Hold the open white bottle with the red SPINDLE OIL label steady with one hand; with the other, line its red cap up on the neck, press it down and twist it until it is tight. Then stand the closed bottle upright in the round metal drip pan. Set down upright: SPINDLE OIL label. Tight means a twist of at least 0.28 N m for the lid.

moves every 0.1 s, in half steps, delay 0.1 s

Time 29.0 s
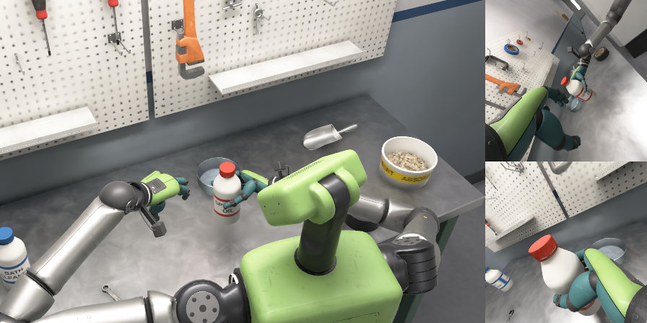C542 R503783532416542466463500593068t515510624i521598626m504587626r487590622l473590608e635782506 L468755490504592539434532432070t515496624i523411626m506411625r490460566l479461559e407737389

R487498605 L480494490505496498500
R484506602 L494498498
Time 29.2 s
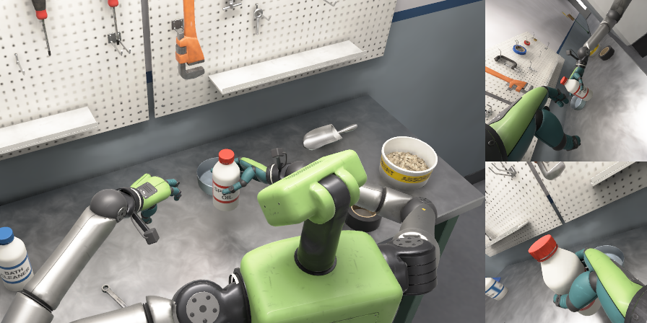C542 R502782543415542467464500593068t515510624i521598626m504587626r487590622l473590608e633777510 L465754488504591542436535431070t515496624i523411626m506411625r490460566l479461559e409742382

R484510606501504498500
R482510605
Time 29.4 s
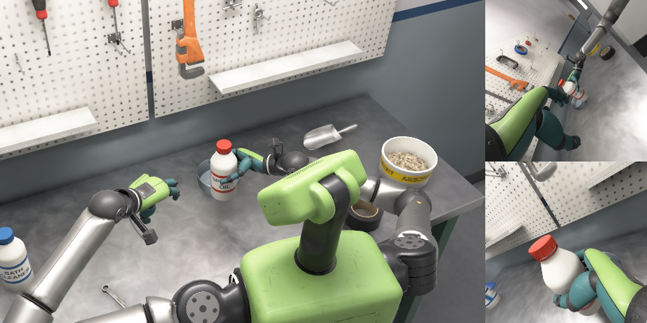C542 R500783555415542468464500593068t515510624i521598626m504587626r487590622l473590608e629773514 L465754488504590542436535431070t515496624i523411626m506411625r490460566l479461559e410743381

R484510597500504500500
R487510590
